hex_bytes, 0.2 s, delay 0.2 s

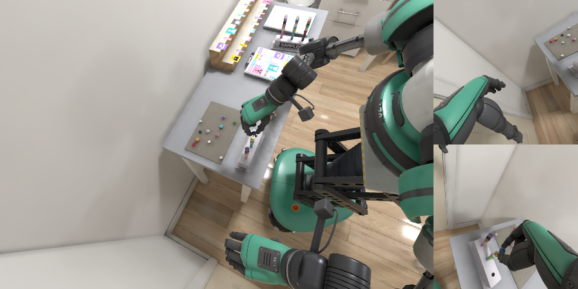R 64 563 280, 2 100 -9, -98 0 -22, 3, tips 15 33 124, 16 58 126, 7 44 67, -10 41 59, -22 40 54. L 42 521 -37, 0 100 0, 98 0 -22, 96, tips 15 12 123, 21 -106 124, 4 -106 125, -13 -107 122, -28 -104 102. Base. Camera 1537, -9 92 39, 100 10 0

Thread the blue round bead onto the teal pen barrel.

7ED7FB828800800800FF0800800800800800800800800800800800800800800800800800800800800800000800800800800800800800800800800800800800800800800800800
